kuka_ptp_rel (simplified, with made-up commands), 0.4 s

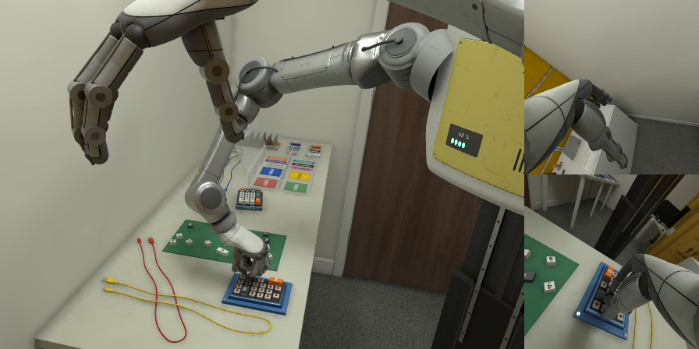R joints 35 70 -85 84 -65 61 48, 342 -385 42, -3 -3 -100, -71 70 -1, 1, tips 18 38 123, 19 63 124, 7 49 68, -11 46 61. L joints 90 42 -59 107 64 -97 78, 675 35 576, 0 0 -100, -100 0 0, 104, tips 9 10 133, 25 -112 135, 6 -113 135, -11 -113 131. Torso joints 882. Base. Camera 784 388 697, -47 -79 -39, -87 48 7

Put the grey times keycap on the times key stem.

R: PTP_REL {A1 -0.41, A2 -0.86, A3 -0.07, A4 -1.24, A5 0.02, A6 -0.21, A7 -0.62}
R: GRIP(0.0)
